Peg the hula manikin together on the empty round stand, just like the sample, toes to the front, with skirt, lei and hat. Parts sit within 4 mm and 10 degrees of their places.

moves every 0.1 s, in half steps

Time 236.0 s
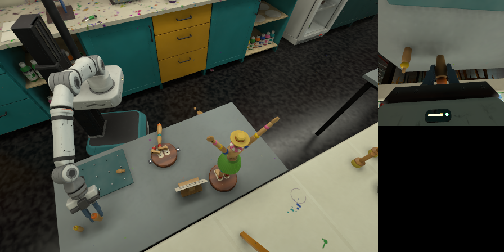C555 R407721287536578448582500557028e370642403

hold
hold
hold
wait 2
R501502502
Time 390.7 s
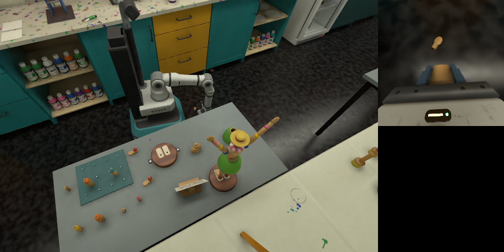C555 R529912589472582550587499550048e536772558

hold
hold
R500500500
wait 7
R500500500500500500540
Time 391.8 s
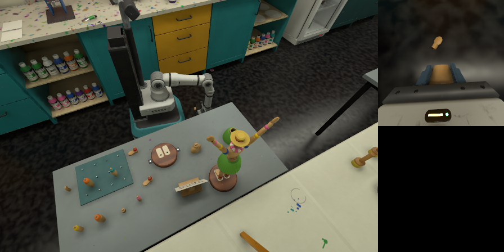C555 R529912589472582550587499550048e536772558

hold
hold
hold
hold
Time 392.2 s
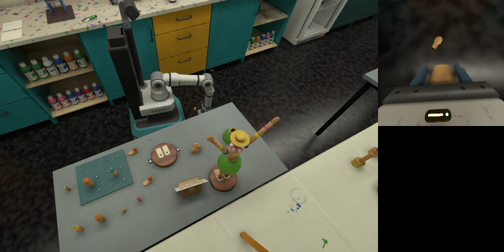C555 R529912589472582550587499550072e536772558

hold
hold
hold
hold
hold
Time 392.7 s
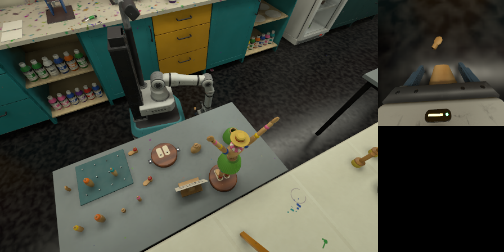C555 R529912589472582550587499550088e536772558

R505504491492500496500
R512510483483498491500
R514512482480498488500
R512514483481498489500
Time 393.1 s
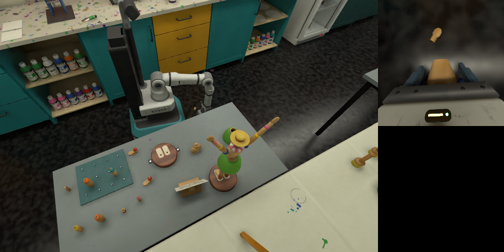C555 R531914586476588541586499551088e536770560

R509508488489498493500
R503502495
hold
hold
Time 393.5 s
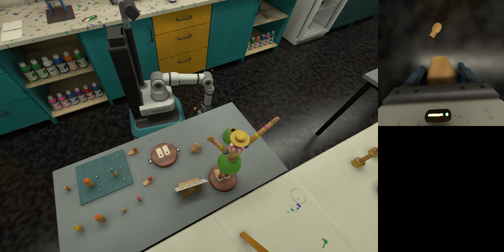C555 R532915584479590537586499552088e536770561

R500500500498500501460
R500500500498500501460
R500500500500500500460
R500500500500500500460
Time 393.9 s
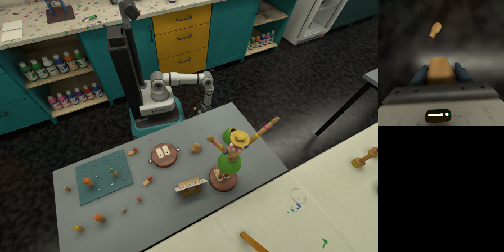C555 R532915584479591537586500552071e536770562

R500500500500500500460
R500500500500500500490
R500500500500500500490
R498500501500500500490
hold
hold
R500500500
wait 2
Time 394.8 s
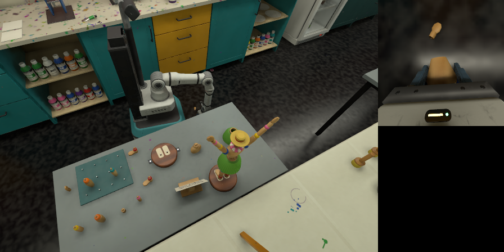C555 R532915584479591537586499551066e536770562

R500494500
R500484500
R500472500
R500466500
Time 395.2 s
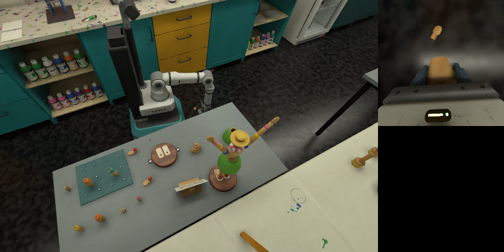C555 R532912584479591537586499551066e536766562

R500476500
hold
hold
hold
R500478497
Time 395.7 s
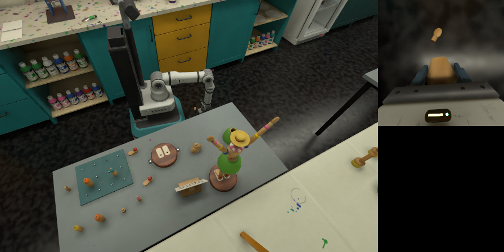C555 R532909584479591537586500551066e536764562

R499454496503500500500
R496430485506498501500
R493414472510496503500
R494398459516494500500
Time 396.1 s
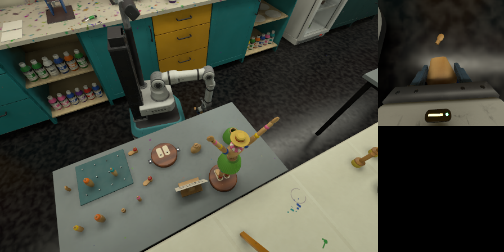C555 R531895581478589540585498552066e537751557

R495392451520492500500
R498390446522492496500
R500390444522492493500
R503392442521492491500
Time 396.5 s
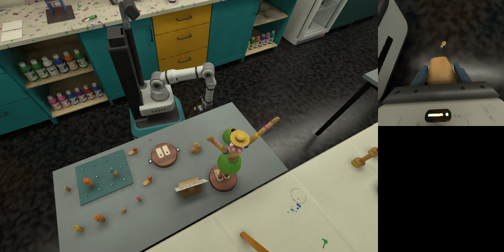C555 R531872569479583552582486556065e533731539

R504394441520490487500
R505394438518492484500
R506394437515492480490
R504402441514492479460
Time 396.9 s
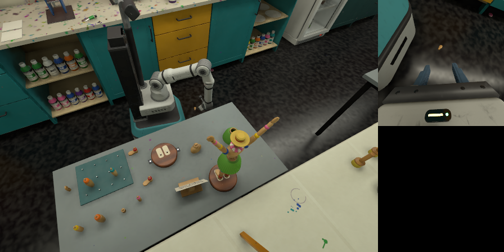C555 R532848555485578561575469558056e523712524

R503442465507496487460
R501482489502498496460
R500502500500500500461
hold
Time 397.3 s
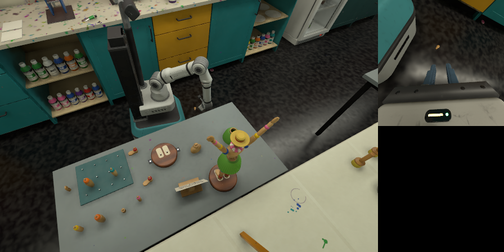C555 R532841551489576564572462558021e518705520

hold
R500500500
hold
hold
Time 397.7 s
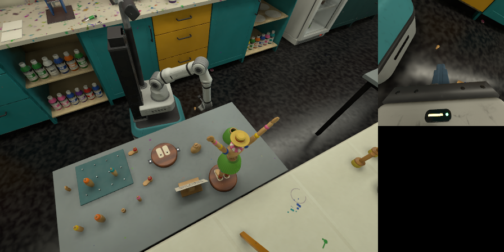C555 R532841551489576564572462558000e518706520

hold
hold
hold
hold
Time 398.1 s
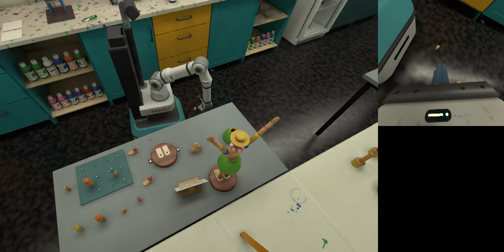C555 R532841551489576564572462558000e518706520

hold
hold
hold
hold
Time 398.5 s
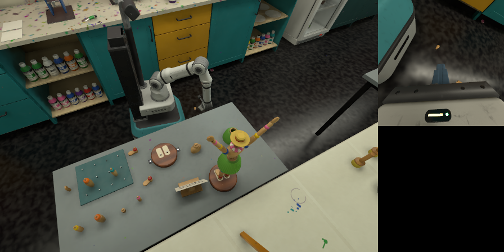C555 R532841551489576564572462558000e518706520

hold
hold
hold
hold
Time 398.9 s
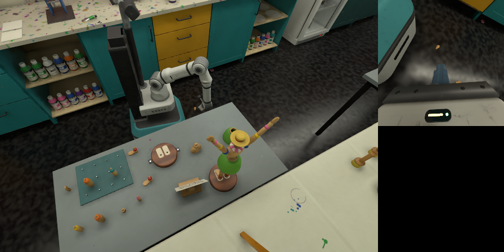C555 R532841551489576564572462558000e518706520

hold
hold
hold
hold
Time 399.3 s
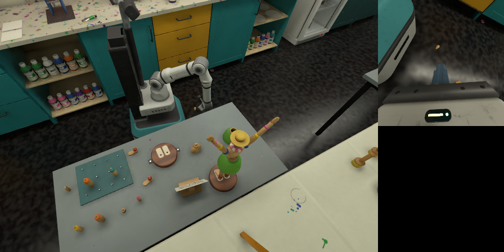C555 R532841551489576564572462558000e518706520

hold
R519512505498486494524
R544526511496472488500
R569542520493458485500
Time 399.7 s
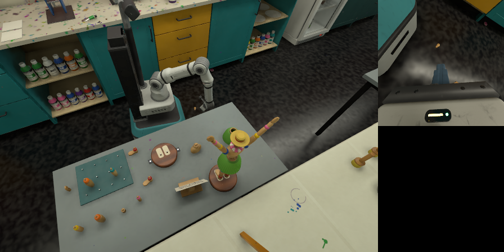C555 R536844552486578561564460566000e521708522

R585552525488448481500
R593562529483442478500
R599564529480442475500
R603564531478444472500
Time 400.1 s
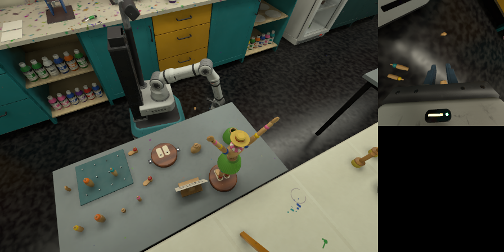C555 R556856558476587543525462589024e530722536

R606564532477446470500
R607564530474448470500
R607564530474450470500
R603560531475452468500
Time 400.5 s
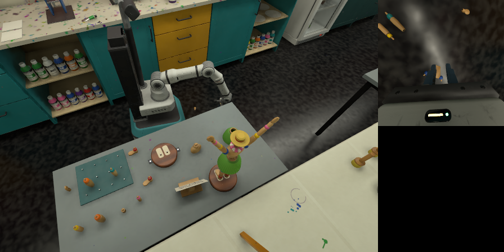C555 R579870565484597518481479596024e535737551

R596556532477454470500
R577544526482462476500
R553532519486474483500
R529516511493486488500
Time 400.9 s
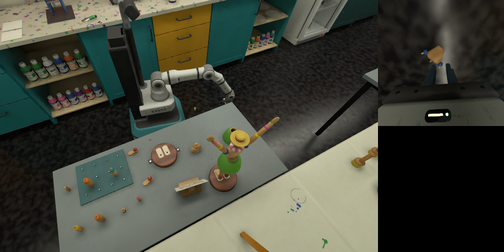C555 R595879570497600502454496589024e536752560

hold
hold
hold
hold
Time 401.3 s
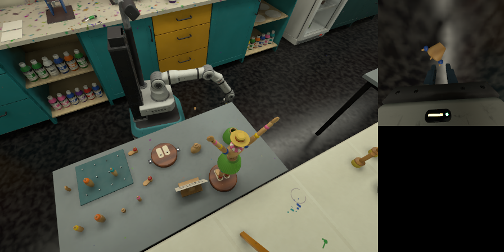C555 R597881571500600500451500587024e536752561

hold
R478506514496492508523
R451514531491484515500
R422522546486476521500
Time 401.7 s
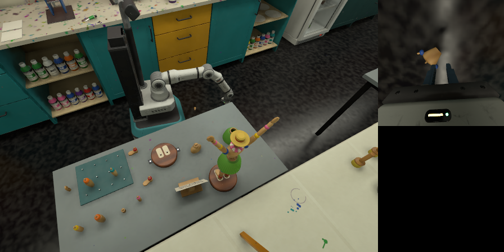C555 R590883575493600495444500583030e536753564

R403526555483470526500
R393530558479464529500
R389530556475462527500
R388532555473460524500
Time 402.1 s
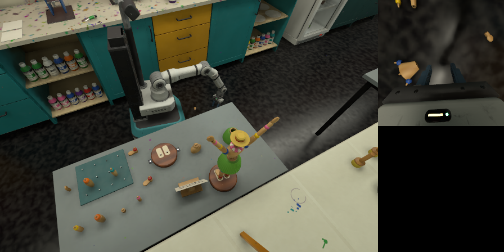C555 R567889588478594475424499565047e531757580

R391532555473460521500
R393530555474458518500
R396530556474458515500
R398530557475456510500
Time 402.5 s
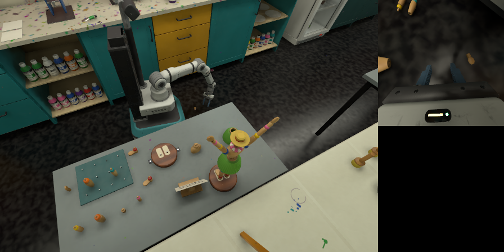C555 R544896600479584449407499538047e520766600

R399528559478456507500
R403522558478456504500
R411520555481458502500
R429516543487466503500
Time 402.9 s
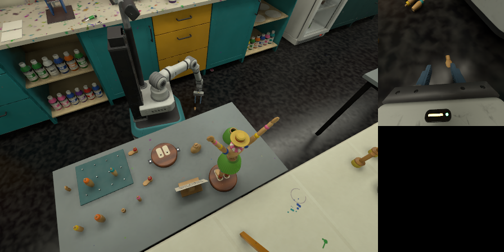C555 R523901613496574433400501506047e502773619

R450514527491476502500
R474510513496488501500
hold
hold
R500498500
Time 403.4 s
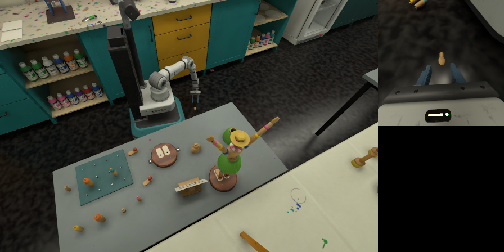C555 R518903615501572431400500498047e495777624

R499502498
R500514490500504500500
R501526482500508500500
R500528474500508500500
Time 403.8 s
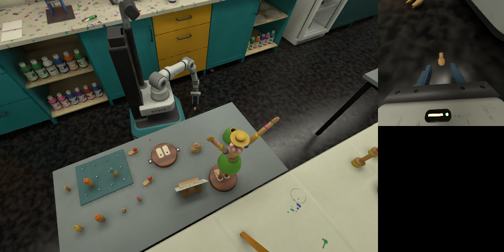C555 R518905614500572431400500500047e496779623

R499528473
R499526476
R500524477
R501518482
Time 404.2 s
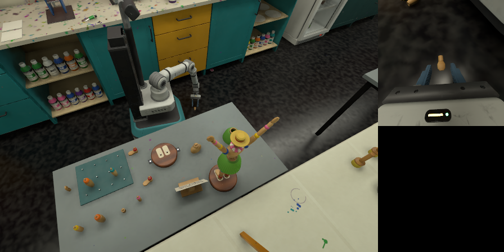C555 R518912608498572431400500503047e497784621

R499516483
hold
R500502497
hold
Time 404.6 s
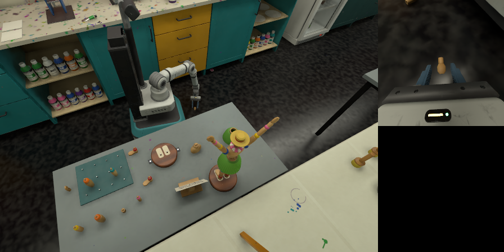C555 R518914606498572431400500503047e498785620

R500500500
hold
R500502500
R500502500
hold
R500500500
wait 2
R500500500500500500460
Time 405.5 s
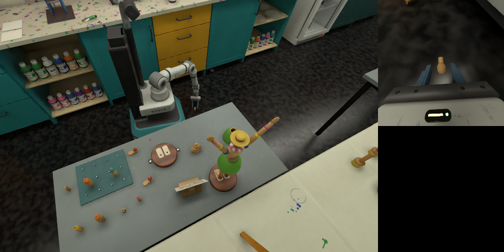C555 R518914606498572431400500503047e498786620

R500500500500500500460
R500500500500500500460
R500500500500500500460
R500500500500500500467
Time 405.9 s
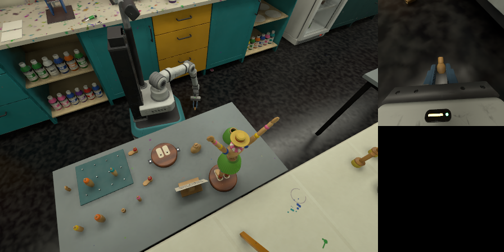C555 R518914606498572431400500503022e498786620

hold
hold
hold
R499476498
R500452497
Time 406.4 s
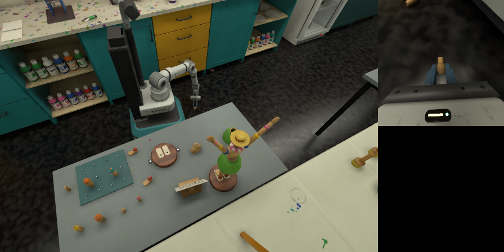C555 R518913605498572431400500503021e498784620

R501426489496504501500
R499408470491512502500
R502394450486522498500
R502392435482528496500
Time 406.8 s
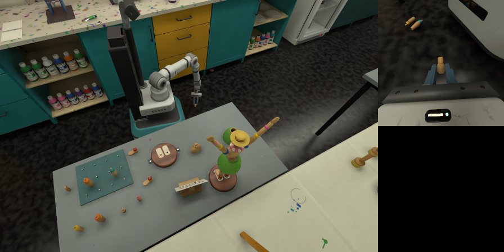C555 R519891597491567427401501514021e503766619

R502392425478532497500
R505390422476536496500
R506390424475538494500
R506390424474536493500
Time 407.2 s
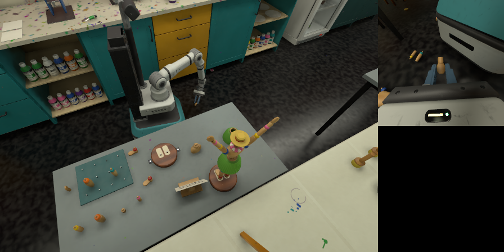C555 R520868581473556422408510538021e512749610

R506392427473536491500
R507392428473536488500
R509390430472536487500
R510390429473536485500
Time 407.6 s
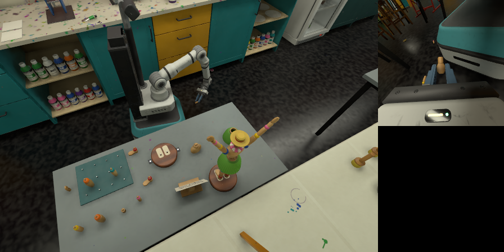C555 R521844565456544422423527558021e518733596

R511390430473534485500
R513390432472534484500
R513392432470534481500
R513392429471532479500
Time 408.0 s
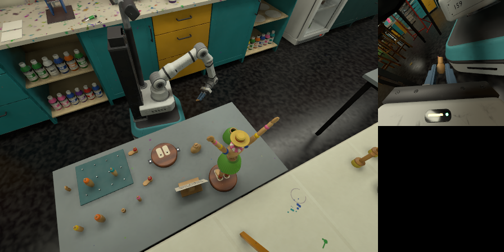C555 R524821550442536427445549568021e521718580

R513394429470530478500
R513394429470530475500
R512396427469530473500
R511398426468530472500
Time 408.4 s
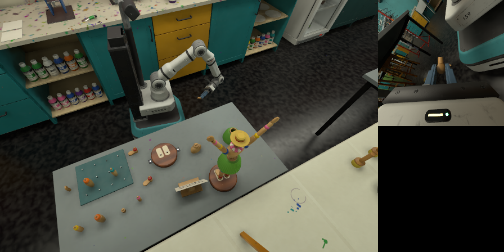C555 R526798534433533434472571564021e517702564

R509400427468528469500
R508400425467526467500
R505402422464526464500
R506404419465526461500
